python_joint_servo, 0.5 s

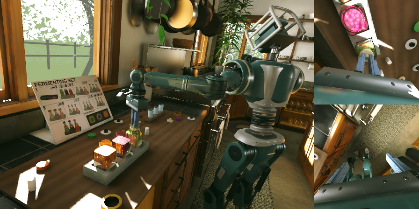R joints 104 55 -87 122 -75 98 -111, 364 -202 254, 0 0 -100, 0 -100 0, 110. L joints 95 127 -93 79 -94 90 50, 67 726 144, 0 1 -100, 99 14 0, 12. Torso joints 504. Base. Camera -686 1010 476, 86 -43 -28, -42 -90 11
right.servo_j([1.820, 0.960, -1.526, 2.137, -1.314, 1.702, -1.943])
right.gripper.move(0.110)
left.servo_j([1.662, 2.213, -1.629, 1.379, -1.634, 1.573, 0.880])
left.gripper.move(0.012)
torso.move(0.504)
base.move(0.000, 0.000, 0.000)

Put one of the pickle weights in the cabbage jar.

left.servo_j([1.671, 2.214, -1.670, 1.376, -1.632, 1.539, 0.871])
left.gripper.move(0.006)
